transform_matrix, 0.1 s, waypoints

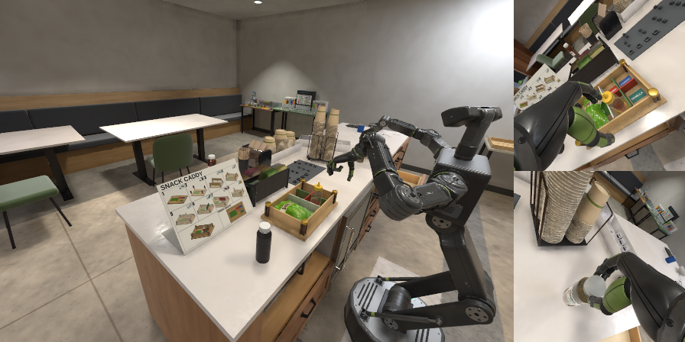R 557 -535 404, 1 0 -100, 90 -44 1, 34, tips 15 21 124, 24 70 125, 6 69 125, -10 43 56, -22 42 51. L 418 288 453, 0 1 -100, -100 0 0, 71, tips 15 -4 125, 24 -90 126, 7 -90 125, -10 -41 66, -22 -39 59. Base. Camera 112 1236 888, 60 -68 -43, -74 -67 4
right matrix: 0.444 0.896 0.007 0.557 0.896 -0.444 -0.003 -0.535 0.001 0.008 -1.000 0.404; gripper: 0.034; thumb: 0.015 0.021 0.124; index: 0.024 0.070 0.125; middle: 0.006 0.069 0.125; ring: -0.010 0.043 0.056; little: -0.022 0.042 0.051
left matrix: -0.004 -1.000 -0.004 0.418 -1.000 0.004 0.010 0.288 -0.010 0.004 -1.000 0.453; gripper: 0.071; thumb: 0.015 -0.004 0.125; index: 0.024 -0.090 0.126; middle: 0.007 -0.090 0.125; ring: -0.010 -0.041 0.066; little: -0.022 -0.039 0.059
base: 0.000 0.000 0.000

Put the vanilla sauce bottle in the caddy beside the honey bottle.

right matrix: 0.317 0.949 -0.001 0.515 0.949 -0.317 0.000 -0.460 0.000 0.000 -1.000 0.461; gripper: 0.019; thumb: 0.019 0.057 0.111; index: 0.022 0.051 0.120; middle: 0.005 0.053 0.119; ring: -0.010 0.041 0.057; little: -0.021 0.041 0.052
left matrix: -0.004 -1.000 -0.003 0.418 -1.000 0.004 0.009 0.289 -0.009 0.003 -1.000 0.453; gripper: 0.072; index: 0.023 -0.091 0.125; middle: 0.006 -0.090 0.125; ring: -0.010 -0.041 0.065; little: -0.021 -0.039 0.060
base: 0.000 0.000 -0.001
